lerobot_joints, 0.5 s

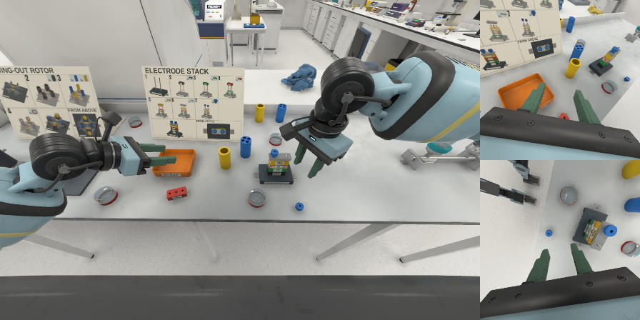R joints 119 42 -87 114 -83 94 -47, 437 -171 175, 0 0 -100, 87 49 0, 41. L joints 47 56 -19 127 -111 60 0, 496 218 159, 57 -58 -57, -71 -70 0, 56. Torso joints 441. Base. Head 0 49. Camera 173 0 500, 66 0 -75, 0 -100 0
{"right_j1.pos": 118.8, "right_j2.pos": 42.4, "right_j3.pos": -87.2, "right_j4.pos": 114.5, "right_j5.pos": -82.8, "right_j6.pos": 94.4, "right_j7.pos": -46.9, "right_grip.pos": 37, "left_j1.pos": 46.7, "left_j2.pos": 55.8, "left_j3.pos": -19.2, "left_j4.pos": 127.3, "left_j5.pos": -111.2, "left_j6.pos": 59.7, "left_j7.pos": 0.4, "left_grip.pos": 51, "t1.pos": 440.9, "forward.pos": 0.0, "left.pos": 0.0, "turn_left.pos": 0.0, "pan.pos": 0.0, "tilt.pos": 48.7}

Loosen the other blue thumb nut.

{"right_j1.pos": 120.7, "right_j2.pos": 37.4, "right_j3.pos": -89.4, "right_j4.pos": 106.8, "right_j5.pos": -82.3, "right_j6.pos": 93.1, "right_j7.pos": 10.3, "right_grip.pos": 37, "left_j1.pos": 47.1, "left_j2.pos": 55.9, "left_j3.pos": -19.1, "left_j4.pos": 127.4, "left_j5.pos": -111.0, "left_j6.pos": 60.0, "left_j7.pos": 0.5, "left_grip.pos": 51, "t1.pos": 439.1, "forward.pos": 0.0, "left.pos": 0.0, "turn_left.pos": 0.0, "pan.pos": 0.0, "tilt.pos": 48.6}
